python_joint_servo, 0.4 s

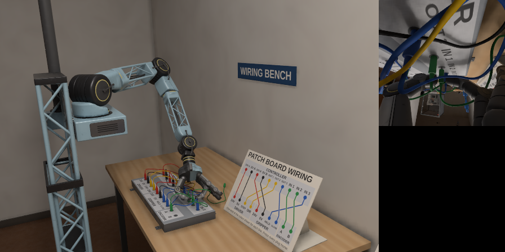R joints -39 83 -37 123 23 12 16, 425 -187 67, -23 -67 -71, 95 -32 -1, 16, tips 0 -21 158, 30 122 159, 0 18 160, -30 121 161. Torso joints 744. Base. Camera -149 -1488 765, 39 89 -24, 91 -41 -5
arm.servo_j([-0.687, 1.442, -0.650, 2.141, 0.408, 0.212, 0.284])
arm.gripper.move(0.016)
arm.move_thumb(0.000, -0.021, 0.158)
arm.move_index(0.030, 0.122, 0.159)
arm.move_middle(0.000, 0.018, 0.160)
arm.move_ring(-0.030, 0.121, 0.161)
torso.move(0.744)
base.move(0.000, 0.000, 0.000)

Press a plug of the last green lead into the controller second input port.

arm.servo_j([-0.676, 1.448, -0.647, 2.142, 0.407, 0.200, 0.281])
arm.gripper.move(0.006)
arm.move_thumb(0.000, -0.015, 0.158)
arm.move_index(0.030, 0.124, 0.157)
arm.move_middle(0.000, 0.014, 0.160)
arm.move_ring(-0.030, 0.125, 0.157)
